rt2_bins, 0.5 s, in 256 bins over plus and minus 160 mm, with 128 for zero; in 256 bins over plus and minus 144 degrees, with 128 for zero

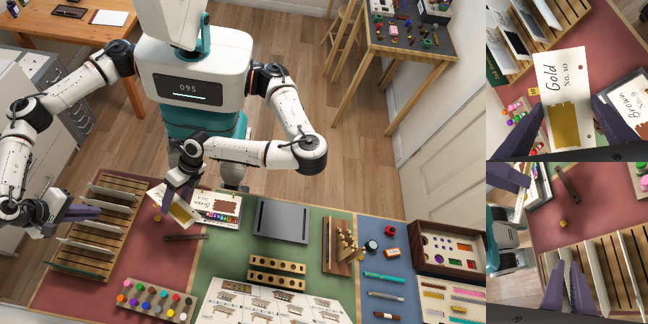R 485 -228 183, -41 32 -85, 76 -39 -51, 10. L 398 -8 151, 35 -28 -89, -79 43 -44, 79. Base. Camera 743 226 1032, -53 -4 -85, -16 99 5

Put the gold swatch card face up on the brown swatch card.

0 171 69 94 117 112 146 235 83 200 100 138 142 149 118 128 128 128
